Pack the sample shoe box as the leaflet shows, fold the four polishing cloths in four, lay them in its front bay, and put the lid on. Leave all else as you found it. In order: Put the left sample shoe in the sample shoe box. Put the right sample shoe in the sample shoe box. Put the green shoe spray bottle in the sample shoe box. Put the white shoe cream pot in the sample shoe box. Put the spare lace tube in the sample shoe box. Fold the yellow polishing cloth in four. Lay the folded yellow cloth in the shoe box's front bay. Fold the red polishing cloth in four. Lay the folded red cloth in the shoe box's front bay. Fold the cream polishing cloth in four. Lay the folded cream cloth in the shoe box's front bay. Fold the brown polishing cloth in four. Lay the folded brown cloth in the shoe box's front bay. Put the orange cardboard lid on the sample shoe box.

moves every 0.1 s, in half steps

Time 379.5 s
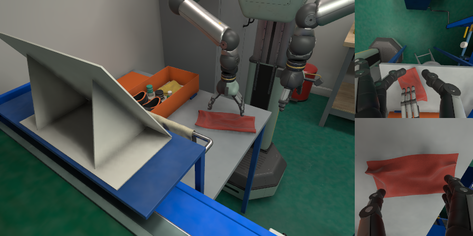C538 R546658468502600500597498475126t500428645i523572647m500571647r477572647e498554517 L593631436500600500440500420033t500526645i523402633m500476647r477401632e657523428

R500514504t500503500i500496500m500496500r500496500
R500516504t500504500i500493500m500496500
R499516502t500505500i500491500m500495500r500495500
R499514502t500507499i500491499m500493499r500494499
R499514502500502500500t500509499i500497499m500495499r500491499
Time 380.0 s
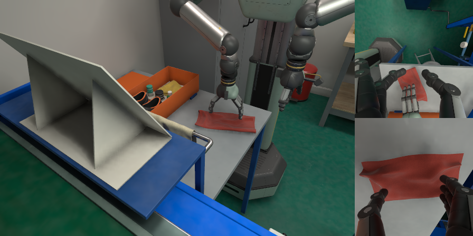C538 R546662468502600500597498475112t500434646i523561647m500564647r477565647e499557516 L593631436500600500440500420033t500526645i523402633m500476647r477401632e657523428

R500516504t500508500i500497500m500494500r500490500
R500516504t500507500i500495500m500495500r500495500
R498516504t500507500m500494500r500495500
R499516502t500507500i500495500m500494500r500495500
R499514502t500507500i500495500m500495500r500495500
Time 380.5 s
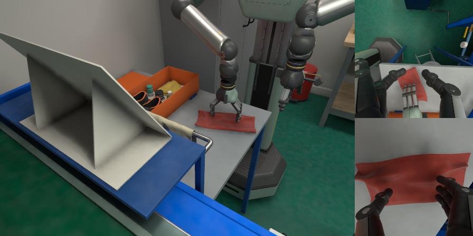C538 R546667468501600500597499474093t500445645i523555647m500555646r477554646e500560516 L593631436500600500440500420033t500526645i523402633m500476647r477401632e657523428

R501514503t500507500i500494500m500494500r500495500
R501514503t500507500m500495500r500495500
R501512503t500507500i500495500m500495500r500495500
R499508502i500495500m500495500r500495500
R500506504t500499500i500495500m500495500r500495500
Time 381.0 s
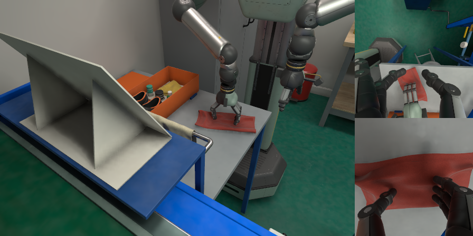C538 R546671468501600500597499474077t500453645i523548647m500548646r477547646e502562516 L594631436500600500440500420033t500526645i523402633m500476647r477401632e657523428

Rt500499499i500495500m500495500r500496500
Rt500501499i500497500m500497500
R499498502
Rt500501500i500499500m500498500r500498500
Rt500501500m500499500r500499500
R501502503t500501500
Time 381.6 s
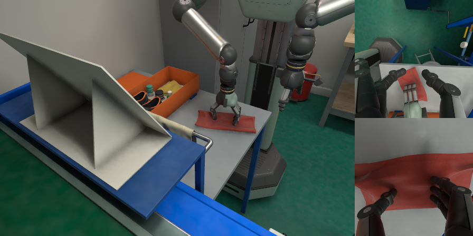C538 R546671468501600500597499474071t500454645i523543647m500543646r477543646e502562516 L594631436500600500440500420033t500526645i523402633m500476647r477401632e657523428

R501504503
R500504504
R498504504
R498504504
R499504502
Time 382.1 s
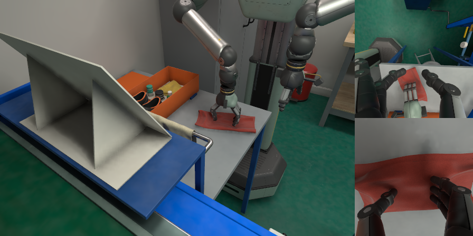C538 R546673468502600500597498474071t500455645i523543647m500543646r477543646e502563517 L594631436500600500440500420033t500526645i523402633m500476647r477401632e657523428

hold
R498504504t500501500m500501500r500501500
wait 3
Rt500502501
hold
Rm500500501r500500501
hold
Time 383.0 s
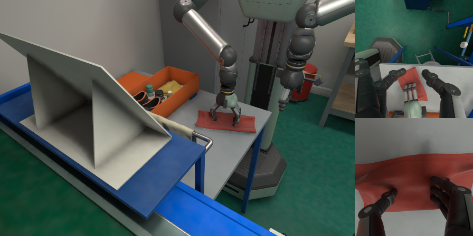C538 R546673468501600500597499474070t500455645i523543646m500543647r477543647e502563516 L594631436500600500439500420033t500526645i523402633m500476647r477401632e657523428

hold
hold
Rt500501500
Rt500506500i500497500m500497500r500497500
R499502502t500511499i500494500m500494499r500494499
Rt500515498i500492499m500492499r500493499
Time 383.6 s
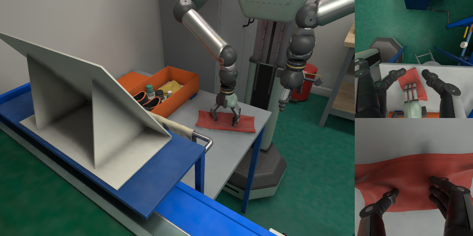C538 R546673468501600500597499474061t500461645i523540646m500539646r477540646e502563516 L594631436500600500440500420033t500526645i523402633m500476647r477401632e657523428

Rt500514498i500492499m500492499r500492499
R500502504i500493500m500493500r500493500
Rt500504500m500496500
R499502506t500498501i500500501m500500501r500499501
Rt500492501i500504500m500504500r500503500
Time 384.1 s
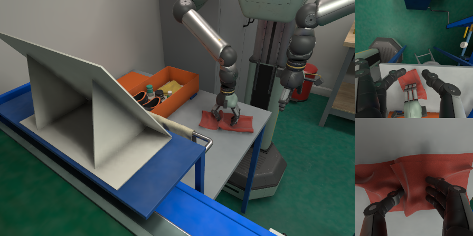C538 R546673468502600500597498474046t500470644i523533646m500533646r477533646e502563517 L594631436500600500440500420033t500526645i523402633m500476647r477401632e657523428

Rt500491501i500505500r500504500
Rt500491501m500504500r500505500
Rt500492501i500503501m500504501
Rt500493501i500503501
Rt500494501r500502501
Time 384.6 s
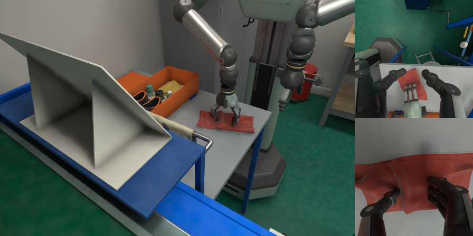C538 R546673468501600500597499474060t500460645i523538647m500538647r477538646e502563516 L594631436500600500440500420033t500526645i523402633m500476647r477401632e657523428

R498504504t500500501i500499500m500499500r500500501
Rt500507500i500497500m500497500r500497500
Rt500513498i500494499m500494499r500494499
R498502504t500515497i500493499m500493499r500492499
Rt500514497i500492499m500492499r500492499
Rt500509499i500494500m500494500r500494500
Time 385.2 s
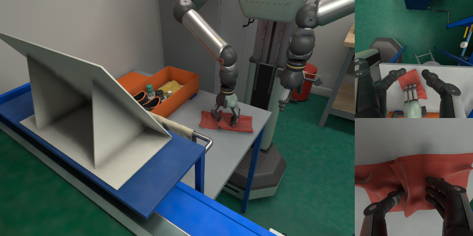C538 R546673468501600500597499474041t500473643i523531646m500531646r477531646e502563517 L593631436500600500440500420033t500526645i523402633m500476647r477401632e657523428

R498502504i500495500m500495500r500495500
Rt500501501
R498502504i500497500m500497500r500497500
Rt500498501
R498504504
Rt500498501m500500501
Ri500500501r500500501
R498502504t500496502i500502501m500502501r500501501
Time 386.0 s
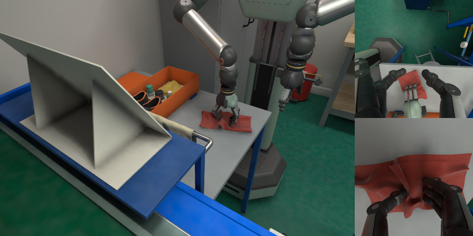C538 R546673468502600500597498474032t500476644i523526646m500526646r477526646e502563517 L594631436500600500440500420033t500526645i523402633m500476647r477401632e657523428

Rt500494502i500503501m500503501r500503501
Rt500493501i500504500m500504500
Rt500493501m500504500r500504500
Rt500493501i500503500
Rt500494500m500503500r500503500
R497502505t500494501
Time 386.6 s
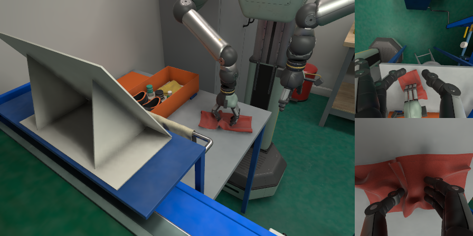C538 R546673468501600500597499474042t500470644i523530646m500530646r477530646e502563516 L594631436500600500439500420033t500526645i523402633m500476647r477401632e657523428

Rt500499500m500501500r500501500
Rt500506500i500498500m500497500r500497500
Rt500511498i500495499m500494499r500494499
Rt500514497i500493499m500493499r500493499
Rt500512497i500493499m500493499r500494499
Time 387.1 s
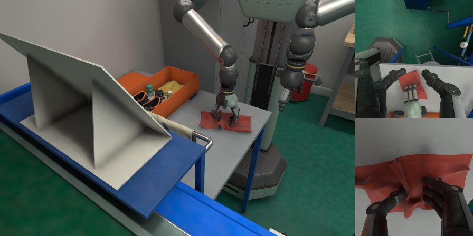C538 R546673468501600500597499474032t500477643i523526646m500526646r477526646e502563517 L593631436500600500440500420033t500526645i523402633m500476647r477401632e657523428

R499502502t500509498i500494500m500494500r500494500
R498502504t500504500
R498502504t500500501
hold
R498504504t500498502
Rt500498502i500500501m500500501r500500501
Rt500495502i500501501m500501501r500502501
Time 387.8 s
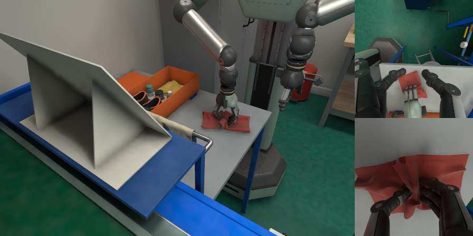C538 R546673468502600500597498474020t500483643i523520646m500520646r477520646e502563517 L594631436500600500440500420033t500526645i523402633m500476647r477401632e657523428

R498502504t500493502i500503501m500503501r500503501
Rt500492502r500503501
Rt500492502i500503501m500504501r500503501
Rt500492502i500503501r500503501
Rt500495502i500501501m500501501r500501501
Rt500496501
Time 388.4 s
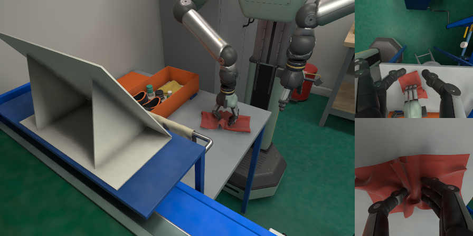C538 R546673468501600500597499474028t500477645i523522647m500522647r477522647e502563516 L594631436500600500439500420033t500526645i523402633m500476647r477401632e657523428

R498504504t500501500i500497500m500497500r500498500
R498502504t500504499r500498499
Rt500509498i500495499m500495499r500495499
Rt500513496i500494498m500494498r500493498
R498502504t500512496i500494498m500494498
R498502504i500495499m500495499r500494499
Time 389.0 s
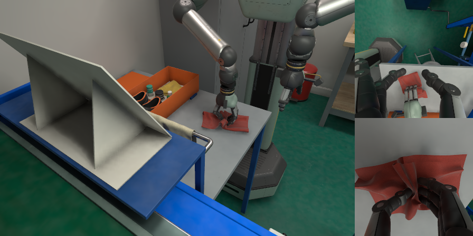C538 R546673468502600500597498474009t500489641i523515645m500516645r477515645e502563517 L593631436500600500440500420033t500526645i523402633m500476647r477401632e657523428

R500502504t500505499
Rt500501500r500498500
R498502504t500499502m500499501r500500501
Rt500497502i500501501m500500501r500501501
Rt500496502m500501501
R498504504t500496502
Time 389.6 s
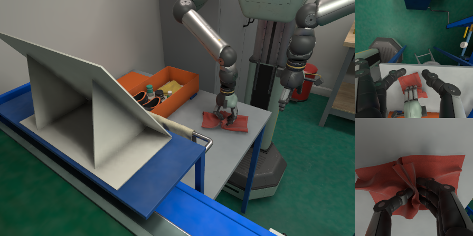C538 R546673468502600500597498474008t500488643i523514645m500514645r477513645e502563517 L594631436500600500440500420033t500526645i523402633m500476647r477401632e657523428

Ri500501501r500501501
Rt500496502m500501501r500502501
Ri500500501m500500501r500501501
R498502504t500500501
Rt500505499i500498500m500498500r500498500
Rt500509497i500496499m500495499r500495499
Ri500495498
Rt500507498i500495499m500495499r500495499
Rt500506498
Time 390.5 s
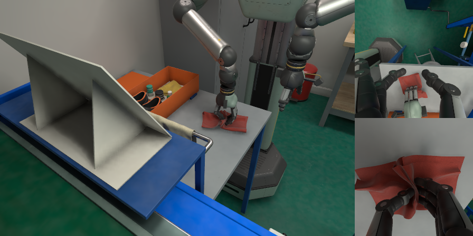C538 R546673468502600500597498474002t500493642i523509645m500513646r477510645e502563517 L594631436500600500439500420033t500526645i523402633m500476647r477401632e657523428

Rm500494499
Rt500506497i500498499r500497499
Rt500507497i500498499r500497499
hold
Rr500497499
Ri500498500m500493498
hold
hold
Rr500497499
hold
R500502504t500506498i500499500
R500500504t500505498m500494499r500498500
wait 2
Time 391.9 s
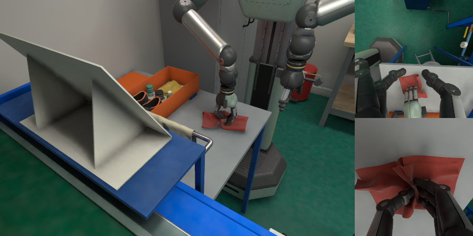C538 R546673468502600500597498474002t500493643i523507645m500512647r477508646e502563517 L594631436500600500440500420033t500526645i523402633m500476647r477401632e657523428

hold
R499500502m500494498
Rt500505498
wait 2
R500492504
R500484504
R501474503
R502466501
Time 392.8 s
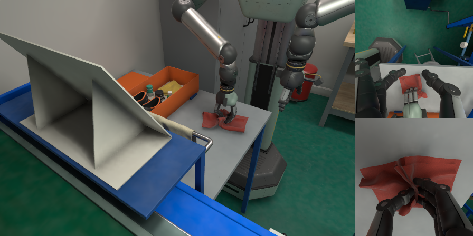C538 R546670469501600500597499474002t500493643i523507645m500512646r477507645e501562517 L593631436500600500440500420033t500526645i523402633m500476647r477401632e657523428

R501460503499502502500
R500456504
R500456504502504501500
R500456504502504501500
R499456506
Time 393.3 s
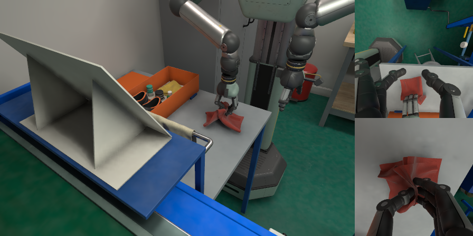C538 R546658469500600500596500472002t500493643i523507645m500512646r477507645e499556517 L594631436500600500440500420033t500526645i523402633m500476647r477401632e657523428

R500456504499504502500e494472499
R502456505499506502500e495462497
R500458509500506500500e496452495
R496458512500508500500e495448497
R495458513500510500500e494452499
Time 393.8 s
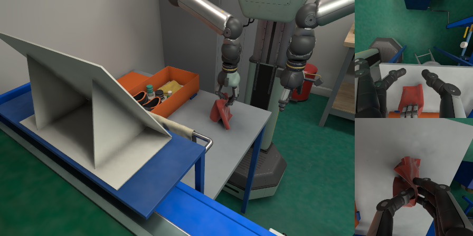C538 R545647470500600499594500467002t500493643i523507645m500512646r477507645e497544516 L594631436500600500439500420033t500526645i523402633m500476647r477401632e657523428

R493460519502510501500e492462507
R492460520501510498500e485470512
R492460520500510500500e485464512
R490464524500510500500e489458512
R490462524500510500500e488460514
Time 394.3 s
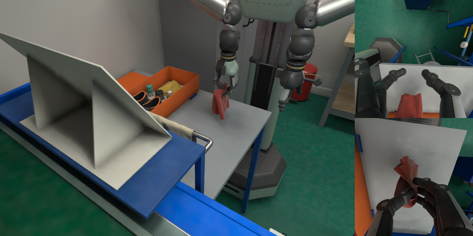C538 R543636475500600500591500458002t500493643i523507645m500512647r477507645e493534519 L593631436500600500439500420033t500526645i523402633m500476647r477401632e657523428

R491466527500510500500e487462516
R491472527501510498500e493462514
R489474526500508500500e489472517
R491480522500506500500e490482515
R493486517500506500500e493492510
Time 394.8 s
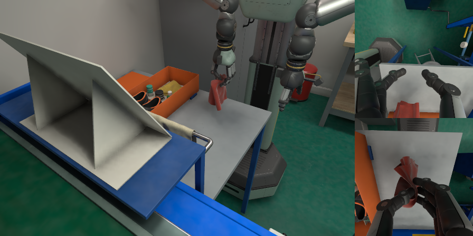C538 R540629481500600500587500450002t500493643i523507645m500512647r477507645e490525524 L593631436500600500440500420033t500526645i523402633m500476647r477401632e657523428

R497492510
hold
hold
hold
hold
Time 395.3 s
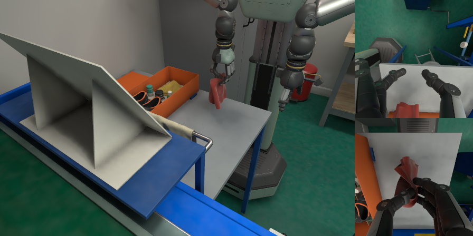C538 R540628482499600500586500449002t500493643i523507645m500512647r477507645e489524525 L593631436500600500440500420033t500526645i523402633m500476647r477401632e657523428

hold
hold
hold
hold
hold
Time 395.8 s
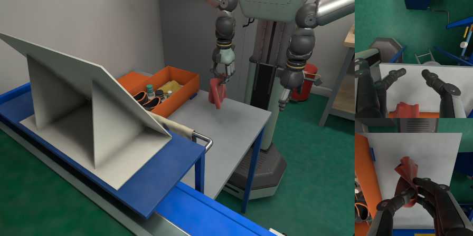C538 R540628482499600500586500449002t500493643i523507645m500512647r477507645e489524525 L593631436500600500439500420033t500526645i523402633m500476647r477401632e657523428

R495492509
R489484517t500504499
R483476525500502500500t500503499i500501500m500495499r500499500
R479470532
R474466536501504498500e477470540
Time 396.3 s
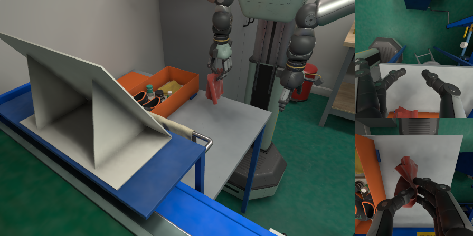C538 R537624486499600500586500448002t500493643i523508645m500512647r477507646e486521530 L593631436500600500440500420033t500526645i523402633m500476647r477401632e657523428

R470466541e481452544
R470468541500502500500t500503499i500499500e481460544
R469472542500502500500e477476549
R469480542500504500500
R466486543
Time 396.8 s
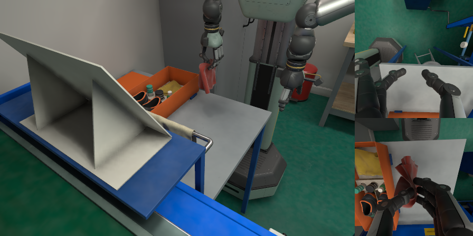C538 R528616497500600500584500446002t500493643i523508645m500512647r477507646e479513543 L594631436500600500440500420033t500526645i523402633m500476647r477401632e657523428

R464490542502502501500
R463494544
R462498548
R461498549
R462496548e481500562
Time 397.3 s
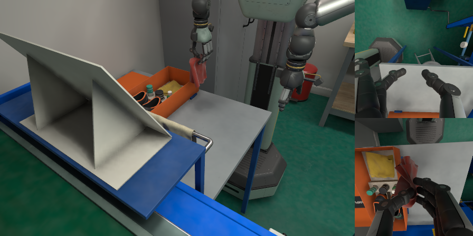C538 R518615509500600500584500445002t500493643i523507645m500512647r477507646e473514559 L593631436500600500440500420033t500526645i523402633m500476647r477401632e657523428

R462496548e483504563
R463498546e486506561
R463500541
R465502536499500497500
R467506533497498496500
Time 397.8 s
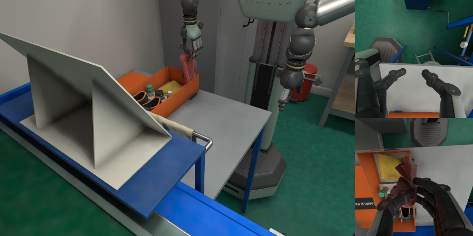C538 R507615520501600500584499445002t500493643i523507645m500512647r477507646e469516578 L593631436500600500440500420033t500526645i523402633m500476647r477401632e657523428

R465522532497496496500
R468540531497496494500
R476550524495496493500
R484554514493498492500
R495552506490498488500
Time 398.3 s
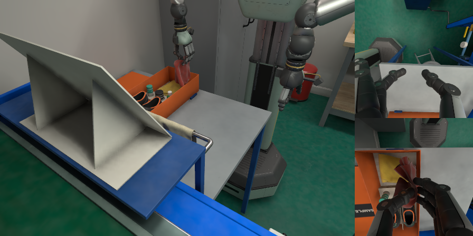C538 R500626527507600496585491448002t500493643i523507645m500512647r477507646e467526592 L593631436500600500440500420033t500526645i523402633m500476647r477401632e657523428

R504550500489496487500
R509546496489496490500
R513542493491496491500
R513534493493498492500
R513524493495498493500
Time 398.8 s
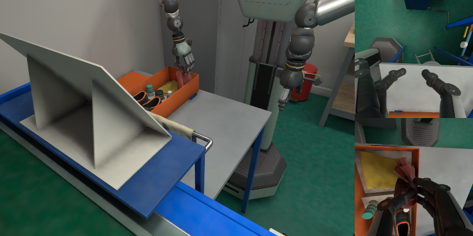C538 R502638525518598488585479452002t500493643i523507645m500512647r477507646e467534597 L593631436500600500440500420033t500526645i523402633m500476647r477401632e657523428

R509512496
R504502500498500499500
hold
hold
hold
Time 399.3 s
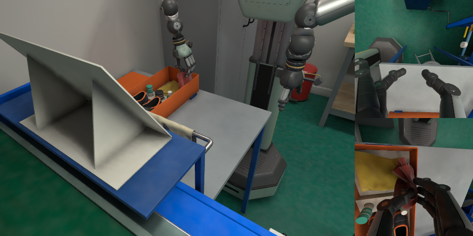C538 R503640525520597487585476453002t500493643i523507645m500512647r477507646e467535597 L593631436500600500439500420033t500526645i523402633m500476647r477401632e657523428

hold
R503498499
hold
hold
hold
